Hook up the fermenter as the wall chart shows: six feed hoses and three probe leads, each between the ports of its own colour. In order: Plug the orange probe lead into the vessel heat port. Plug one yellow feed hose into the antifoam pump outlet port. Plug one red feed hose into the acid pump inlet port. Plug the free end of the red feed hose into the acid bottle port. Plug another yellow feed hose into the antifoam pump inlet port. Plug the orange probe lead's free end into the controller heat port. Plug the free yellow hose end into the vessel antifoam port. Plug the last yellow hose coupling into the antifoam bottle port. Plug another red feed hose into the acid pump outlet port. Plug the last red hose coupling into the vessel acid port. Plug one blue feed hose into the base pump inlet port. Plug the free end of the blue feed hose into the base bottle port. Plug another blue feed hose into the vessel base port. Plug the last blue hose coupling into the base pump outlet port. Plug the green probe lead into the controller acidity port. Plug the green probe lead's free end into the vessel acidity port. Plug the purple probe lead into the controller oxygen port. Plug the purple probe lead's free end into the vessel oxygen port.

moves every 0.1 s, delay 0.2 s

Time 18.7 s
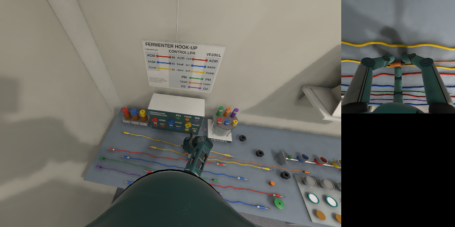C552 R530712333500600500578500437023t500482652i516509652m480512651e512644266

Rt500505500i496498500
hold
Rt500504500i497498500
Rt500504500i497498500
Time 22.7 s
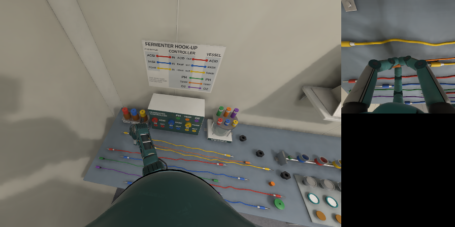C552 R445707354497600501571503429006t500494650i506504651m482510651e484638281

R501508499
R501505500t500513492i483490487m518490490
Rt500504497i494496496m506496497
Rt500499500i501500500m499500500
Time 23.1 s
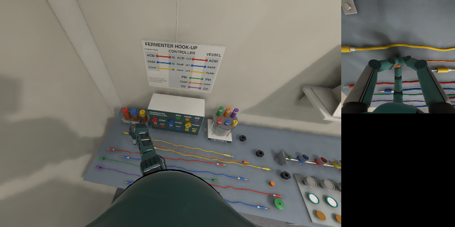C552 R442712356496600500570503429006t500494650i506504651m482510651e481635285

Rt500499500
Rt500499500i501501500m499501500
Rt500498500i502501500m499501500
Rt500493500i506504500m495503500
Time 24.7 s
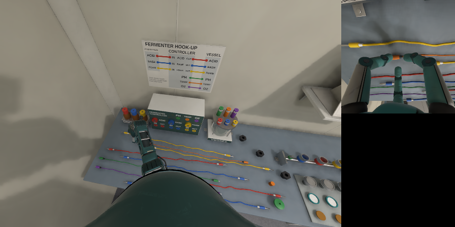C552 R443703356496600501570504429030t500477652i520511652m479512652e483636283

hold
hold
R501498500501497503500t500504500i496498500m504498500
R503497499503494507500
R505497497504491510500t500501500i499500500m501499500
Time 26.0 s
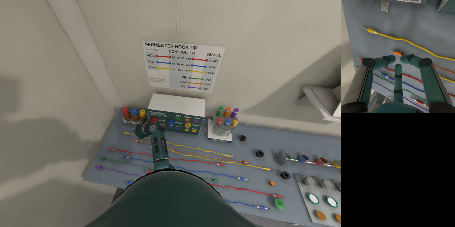C552 R447698354462592512581539455017t500483652i514508651m486508651e494641275

R519501496508493513500
R519506495508494511500
R517508495507496508500
R509506497503498504500
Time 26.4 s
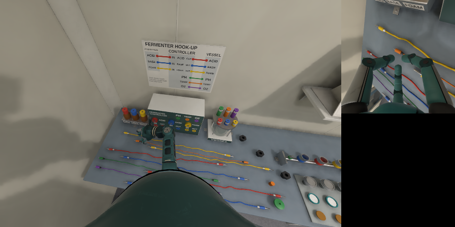C552 R453695353443580517575559471020t500482652i516509652m484509652e499642274

hold
R500500500500500500500
hold
R500501500
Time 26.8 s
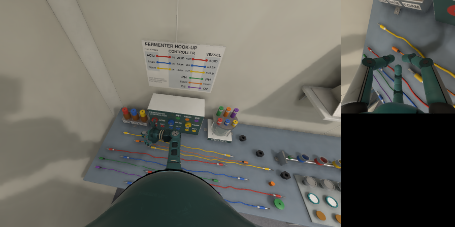C552 R457697352436574519571567478020t500482652i516509653m484509652e501641276

R500505500e500505500
R500511500e500511499
R500514500e500514499
R500510500e500511499
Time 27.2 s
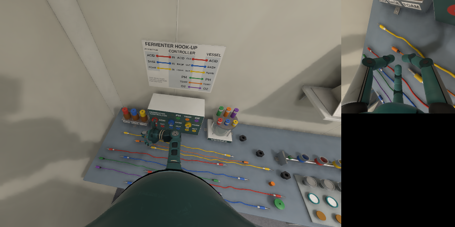C552 R457698352436574520571567478020t500482652i516509653m484509652e502642276

hold
hold
hold
hold
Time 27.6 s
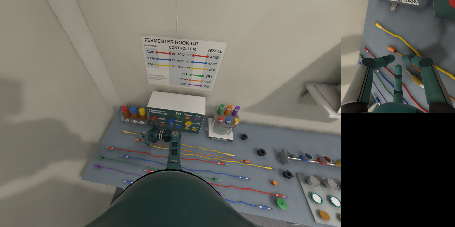C552 R457697352436574519571567478020t500482652i516509653m484509652e502642275

hold
R494507501500502500500
R488514502500503500500
R485516502500503500500
R486515502501503500500
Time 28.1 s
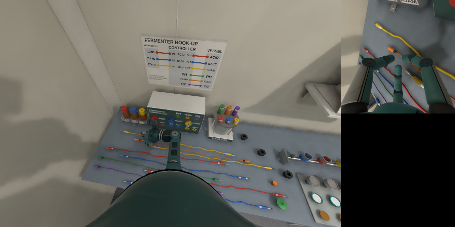C552 R456699352436574520571567477020t500482652i516509653m484509652e501642275

R489513502
R492510503
R494507503
R495506502
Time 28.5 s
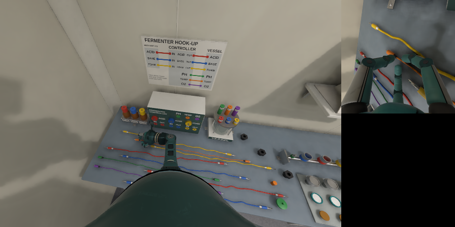C552 R450705353437574523570567475020t500482652i516509653m484509652e499640278

hold
R498504499499500500500m497502502
Rt500504500i498499501m501499501
R499504499
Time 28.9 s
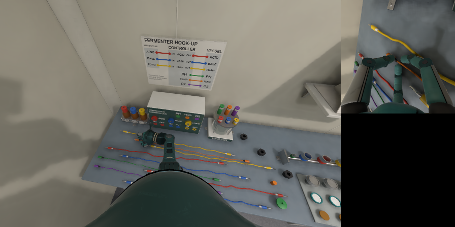C552 R448707355437574524570567475017t500482652i514508651m486508651e498639282

Rt500505500i498499501m502499501
Rt500505500i498499501m501499501
Rt500505500i498499501m501499501
Rt500505500i498499501m501499501
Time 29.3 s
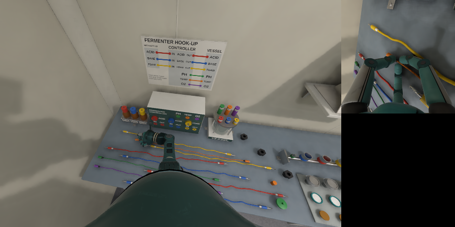C552 R448707354437574523569567475009t500486652i510506651m489506651e498639282

Rt500505500i498499501m502499501
Rt500505500i497498501m502499501
Rt500499500i497498501m503498501
Rt500499499i496497500m504498500
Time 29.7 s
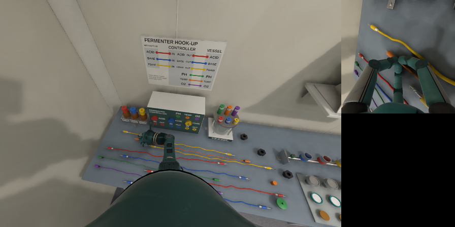C552 R448707354437574523569567474003t500491652i508505652m491505651e498639282

R499500499i499499499m505497500
R499493499t500502499i498499499m502499499
R499481500t500507497i491495495m508495495
R500468500t500514493i481489488m517490488
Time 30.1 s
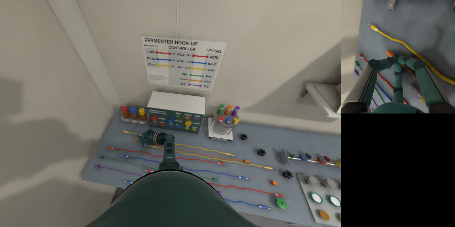C552 R448707354437574523569567474002t500490653i507504654m492505654e498639282

R500470499t500520488i473485479m525485480
R500485499t500520487i472484477m526485478
R500497500i473484478m526485479
Rt500519488
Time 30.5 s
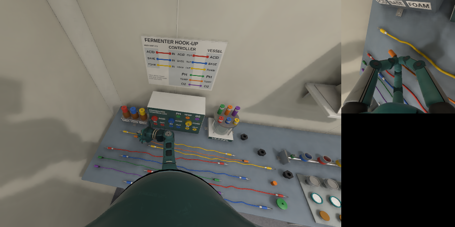C552 R448696354437574523570567474000t500494652i506503653m493504653e498642274

hold
hold
hold
R500499500
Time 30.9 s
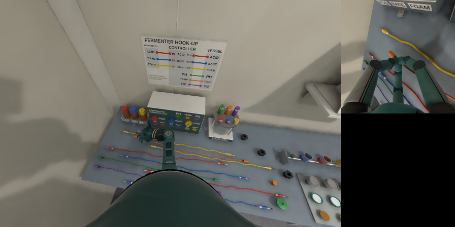C552 R448695354437574523570567474000t500494651i506503652m494504652e498642273

R500494500e500495500
R500487500e500487500
R500485500e500483500
R500488500e500486500
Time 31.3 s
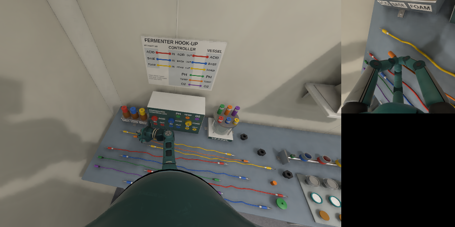C552 R448695354437574523570567474000t500494651i506503652m494504652e498642274

R500493500e500493500
R500498500
hold
hold
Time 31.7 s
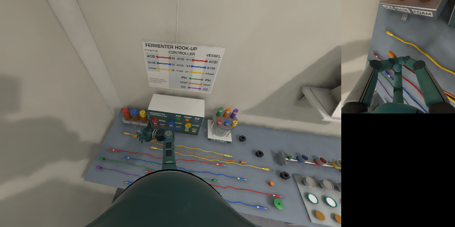C552 R448695354437574523570567474000t500494651i506503652m494504652e498642274

hold
R508491502504498498500
R516481505508495495500
R524471507511494493500
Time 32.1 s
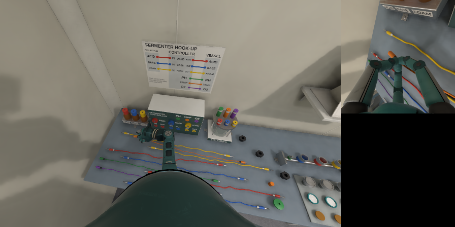C552 R448695354437574523570567474000t500494651i506503652m494504652e498642274

R528464509513493493500
R531461510514492493500
R532459510515492492500
R532459509515493492500
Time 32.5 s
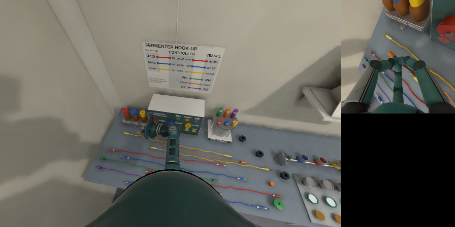C552 R458683357441575530577563491000t500494651i506503653m494503652e501643273

R533461508515494492500
R533463507515494491500
R533467507515494490500
R534470508515494490500
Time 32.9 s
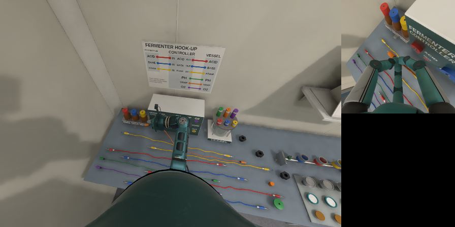C552 R472665361447574542584553513000t500494651i506503653m494503652e505641275

R534473508515495490500
R534476509515496489500
R534479510514496489500
R535482512514496488500
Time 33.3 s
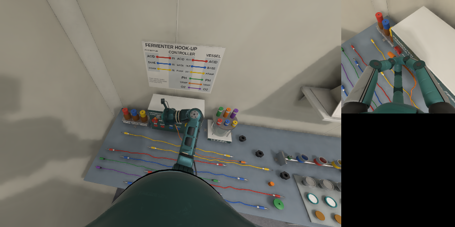C552 R488652365454570555589534531000t500494651i506503653m494503652e511639279

R536485514514497488500
R537488516514497487500
R538490518513497487500
R539492519512497486500
